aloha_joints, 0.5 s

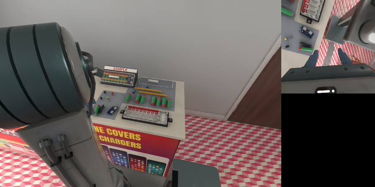R joints 23 -1 -30 119 -7 72 104, 233 -273 144, -20 7 -98, -42 90 15, 61. Torso joints 563. Base. Head -77 42. Camera -58 69 584, 16 -72 -68, -98 -22 0
[0.404, -0.009, -0.521, 2.077, -0.124, 1.251, 1.820, 0.55, 0.563, 0.000, 0.000, 0.000, -1.351, 0.742]

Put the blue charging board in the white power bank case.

[0.537, 0.231, -0.663, 1.989, -0.057, 1.140, 2.215, 0.55, 0.563, 0.000, 0.000, 0.000, -1.350, 0.742]
